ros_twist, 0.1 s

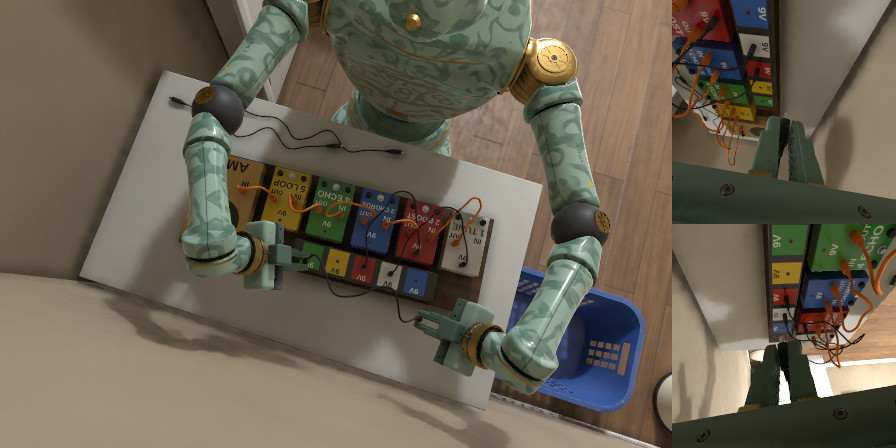R 620 -63 1061, -19 54 -82, -94 -35 -1, 10. L 642 184 1056, -4 -58 -81, 100 -5 -1, 10. Base. Camera 678 27 1944, -16 -6 -98, -35 94 0

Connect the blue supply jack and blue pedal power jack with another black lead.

right_twist: {linear: {x: 0.000, y: 0.000, z: 0.000}, angular: {x: 0.00, y: 0.00, z: 0.00}}
right_gripper: {position: 0.000}
left_twist: {linear: {x: 0.000, y: 0.000, z: 0.000}, angular: {x: 0.00, y: 0.00, z: 0.00}}
left_gripper: {position: 0.000}
cmd_vel: {linear: {x: -0.159, y: -0.072}, angular: {z: 0.21}}
